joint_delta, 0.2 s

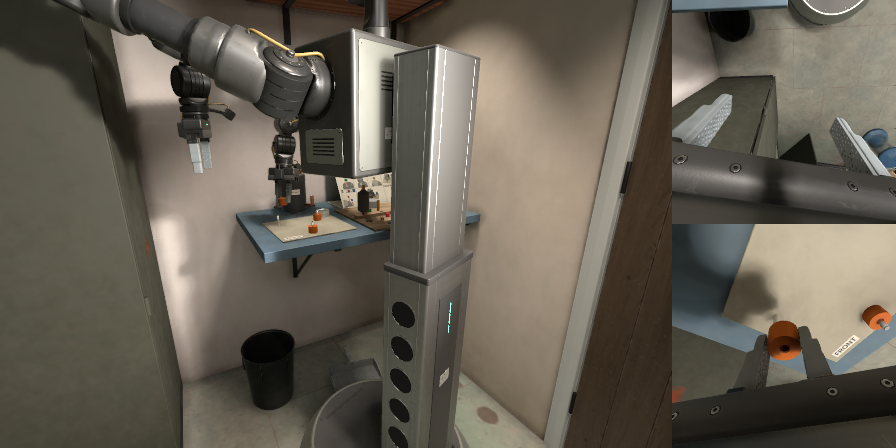R joints 89 10 -101 80 -71 10 44, 541 -40 108, -10 18 -98, -89 -45 1, 33. L joints 131 45 -121 134 -71 20 -129, 402 302 275, 0 0 -100, -83 55 0, 110. Torso joints 801. Base. Camera -464 634 356, 70 -66 -28, -69 -72 -3

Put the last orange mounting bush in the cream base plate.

R500506502511500496505495 L502498502506501501508500 B516500533
